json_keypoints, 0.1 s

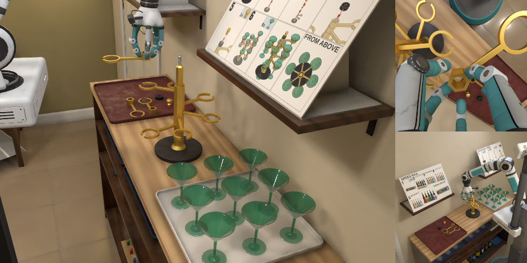R 481 259 1182, -10 -6 -99, 5 100 -7, 69, tips 0 -39 146, 21 -6 149, 26 36 146, -26 36 147, -20 -6 149. Base. Camera 351 -1014 1587, 21 85 -49, 97 -23 4
{"arm": {"points": [493.6, 265.9, 1301.0, 479.0, 214.1, 1184.8, 483.8, 303.3, 1178.9], "thumb": [0.0, -38.6, 146.4], "index": [20.9, -6.3, 148.5], "middle": [26.4, 36.0, 146.4], "ring": [-26.3, 36.5, 146.8], "little": [-20.2, -5.6, 148.5]}, "base": [0.0, 0.0, 0.000]}

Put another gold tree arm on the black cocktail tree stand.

{"arm": {"points": [519.0, 230.7, 1326.8, 512.1, 175.9, 1211.1, 502.8, 265.3, 1204.5], "thumb": [0.0, -38.7, 147.1], "index": [3.3, -5.1, 139.7], "middle": [26.0, 35.7, 146.6], "ring": [-26.0, 36.3, 146.2], "little": [-3.5, -4.9, 140.5]}, "base": [0.0, 0.1, 0.000]}
